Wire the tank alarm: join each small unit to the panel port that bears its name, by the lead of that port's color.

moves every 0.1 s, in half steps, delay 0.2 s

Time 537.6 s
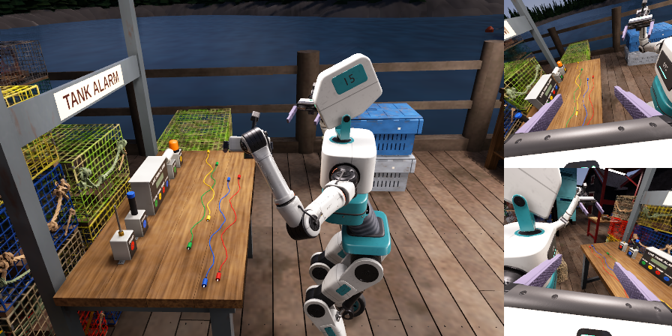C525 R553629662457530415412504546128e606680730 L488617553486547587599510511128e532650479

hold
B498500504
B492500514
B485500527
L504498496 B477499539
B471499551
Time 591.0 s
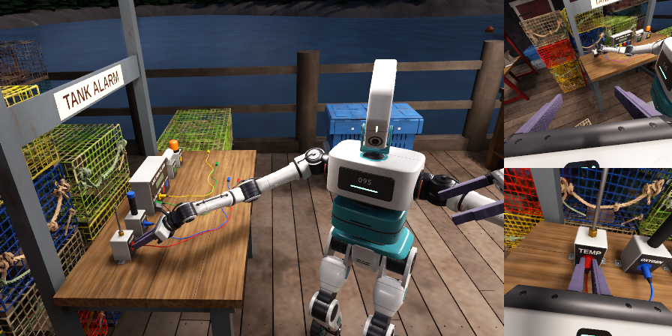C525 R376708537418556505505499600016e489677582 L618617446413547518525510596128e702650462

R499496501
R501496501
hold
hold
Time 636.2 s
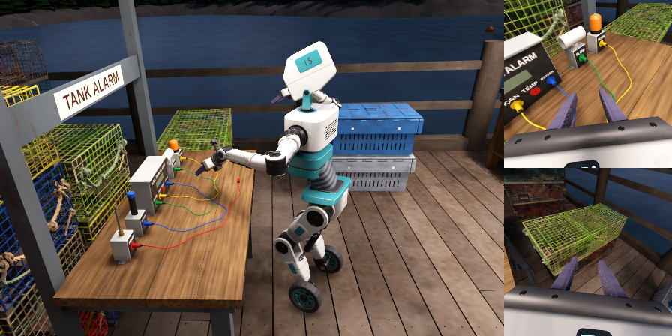C525 R533655855443557559572500569051e630660832 L425695671444562555570500571054e518647583

L561506509500538500500
L562506511501538499500
L563508509501536499500
L565510508500536500500
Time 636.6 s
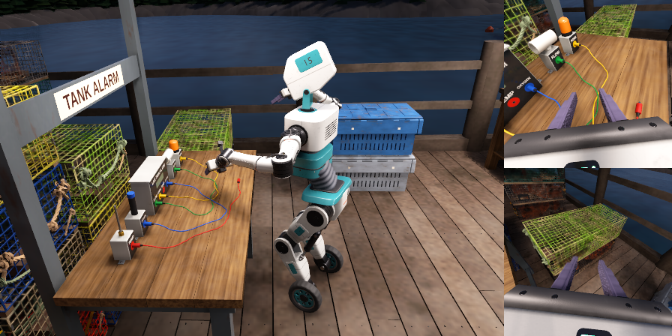C525 R533655855443557559572500569051e630660832 L440697673463561570589500546054e525648581

L568512508500536500500
L570516511499536499500
L572520512499538499500
L570526517500534500500e501510499
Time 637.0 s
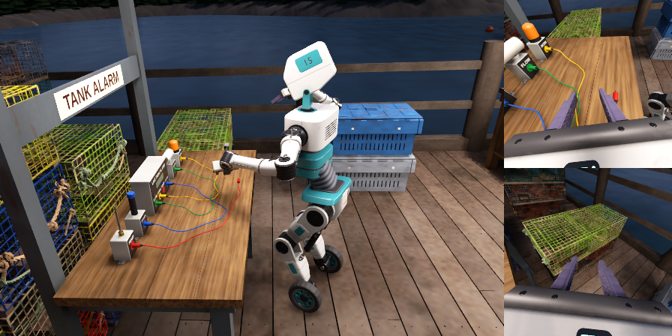C525 R533655855443557559572500569051e630660832 L453698675481561577597500524054e528651580

L564534519500526500500e500510500
L549534520500516500500
L529530519
L512520513
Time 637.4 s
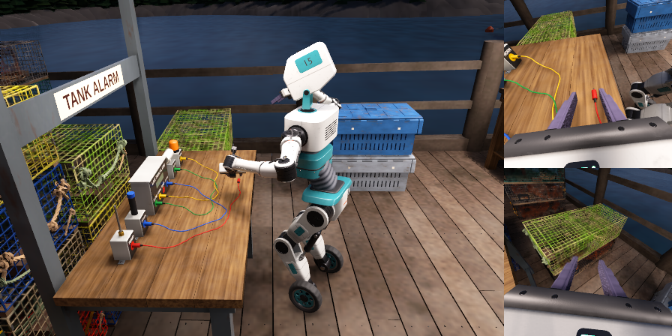C525 R533655855443557559572500569051e629660832 L470705679501561579600500498054e528652580

L503510506
hold
L500500500
hold
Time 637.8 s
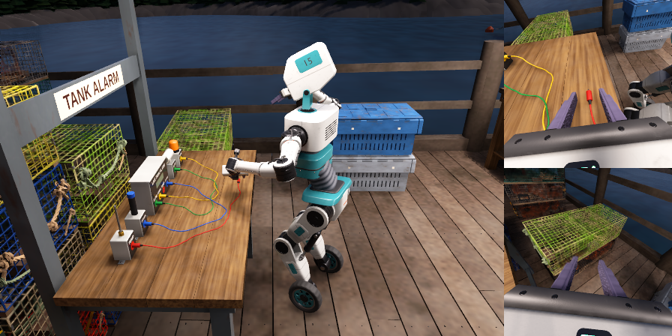C525 R533655855443557559572500569051e629661832 L472709681502561579600500497054e527652580

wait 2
L501512507500500500476
L502524514
L501528516
L501526516
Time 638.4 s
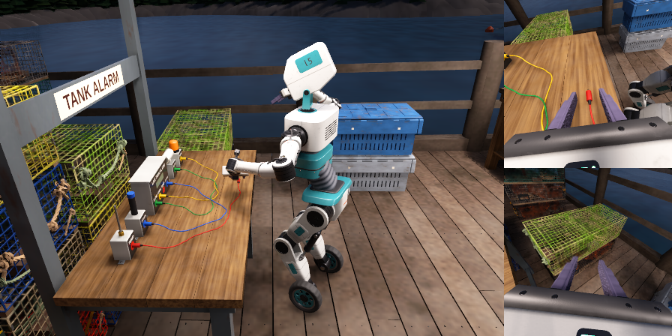C525 R533655855443557559572500569051e629661832 L473711682502561579600500497054e526652581

L501524513
L501522510
L500516506
L500510503
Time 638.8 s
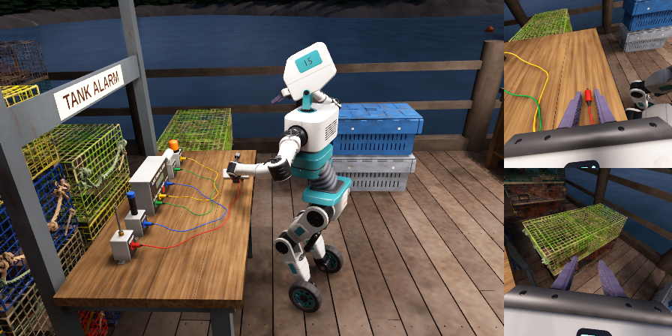C525 R533655855443557559572500569051e629661832 L473716685503561579600500497030e522652582

L500504503
hold
hold
L501502501499500499470
hold
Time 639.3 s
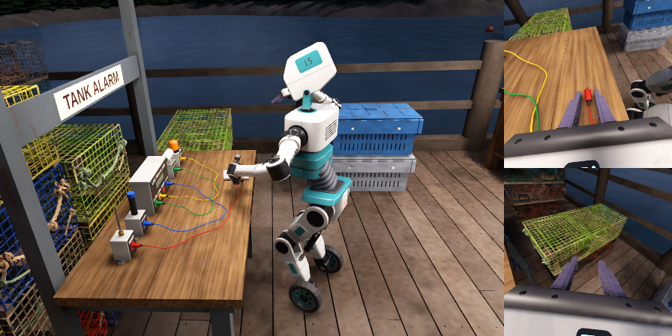C525 R533655855443557559572500569051e629660832 L473718686502561579600500497030e520652582

hold
hold
L501502501500502500500
hold
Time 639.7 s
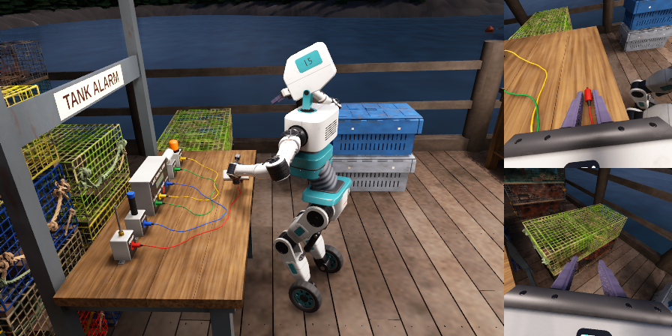C525 R533655855443557559572500569051e629661832 L472718686502562579600500497016e520652582

L500492500
L497470497
L483450491500492500500
L465442483500482500500
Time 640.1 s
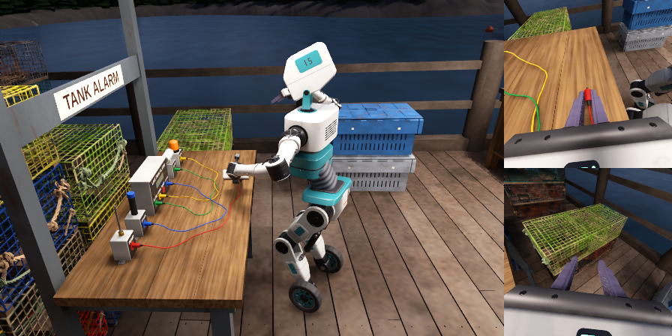C525 R533655855443557559572500569051e629661832 L473717686503562579600500496015e520652582

L450446476500472500500e533502494
L440456471500466500500
L437466471501464501500
L436476470501464501500
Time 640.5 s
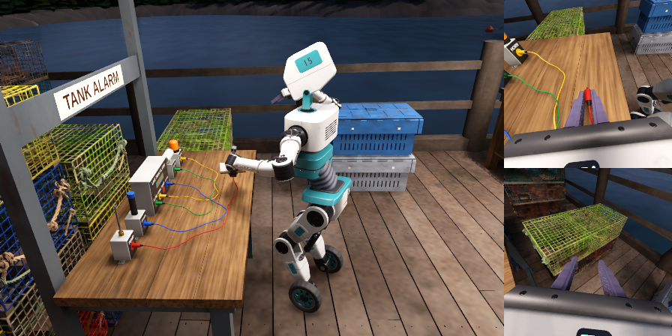C525 R533655855443558559572500569051e629660832 L464705682490562578599500513015e526651581

L436484470500464500500
L437488471500462500500
L440490471500462500500
L442492470501464501500e497484503
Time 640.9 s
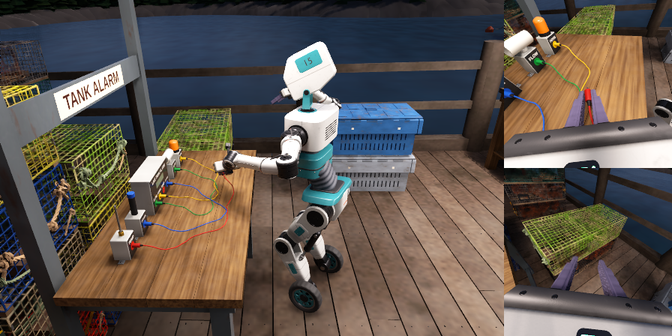C525 R533655855443557559572500569051e629660832 L452700676472562573593500536015e529649580

L442498470499464501500e491484503
L442500470499462501500
L442500470500462500500
L444502470500464500500
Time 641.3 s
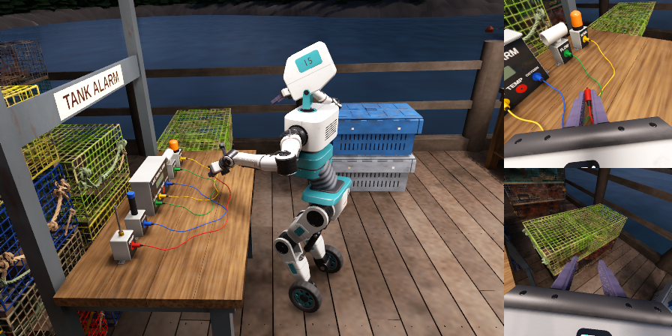C525 R533655855443557559572500569051e630660832 L437698668450562561577500563015e528645580

L443504471500464500500
L442508470500462500500
L442508470501462501500
L439508470501462501500
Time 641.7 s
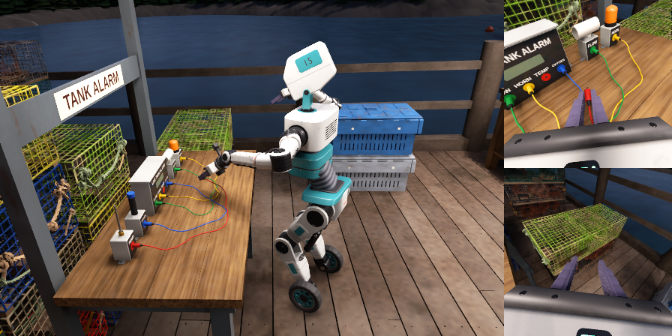C525 R533655855443557559572500569051e630660832 L424699662436562545557500582015e523643582

L437512471500462500500
L436516472499462501500
L433518472499462501500
L430520475500464500500
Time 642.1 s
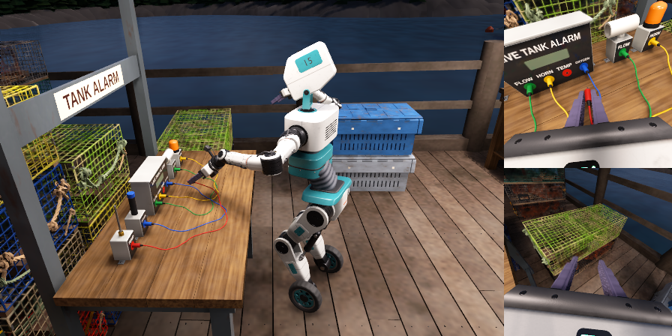C525 R533655855443557559572500569051e630660832 L411702655426562525532500595015e514647584

L430524481500470500500
L432524489500480500500
L444518495500490500500
L459508500
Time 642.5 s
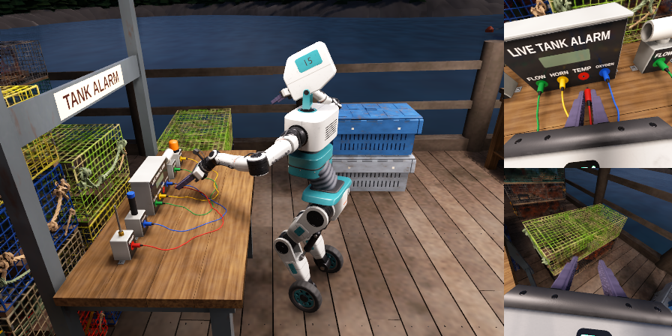C525 R533655855443557559572500569051e630660832 L395707650422562506508500600015e500651591

L476502501
hold
hold
L500500500
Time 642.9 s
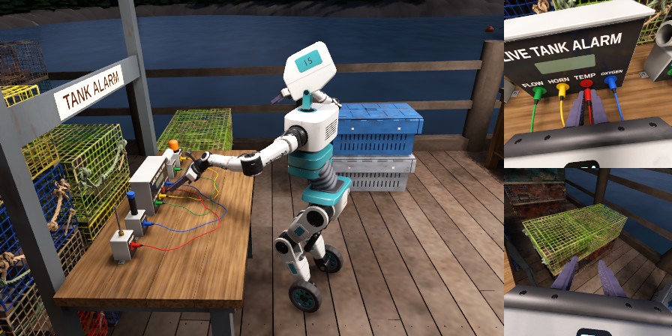C525 R533655855443557559572500569051e630660832 L387709650422562504505500600015e493652596

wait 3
L494502500500498497500
L487504501500498494500
L483502502
L484498501
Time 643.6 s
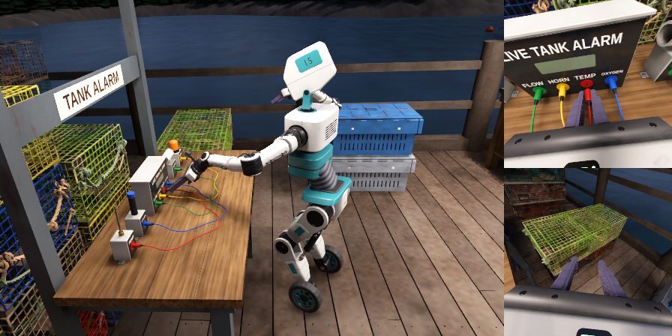C525 R533655855443557559572500569051e630660832 L387709650422562504505500600015e492653596

L486498500
L486498502
L482500501
L479500501
